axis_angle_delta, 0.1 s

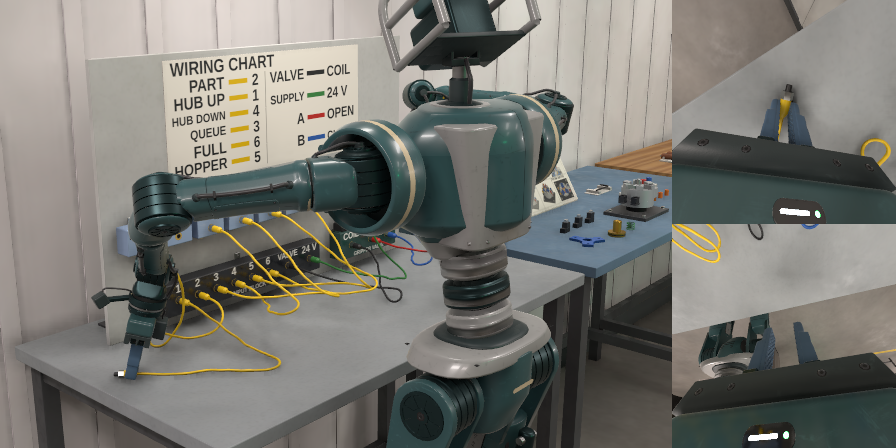R 299 -307 276, -26 0 -97, 1 -100 0, 28. L 493 378 14, 17 19 -97, 74 -68 0, 13. Base. Camera -870 1281 723, 66 -71 -26, -73 -68 -1

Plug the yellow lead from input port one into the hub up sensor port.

right position: 0.0 0.0 0.0
left position: -0.1 0.1 -0.2; rotation: 0.32 0.90 0.29 0.3; gripper: 0.0
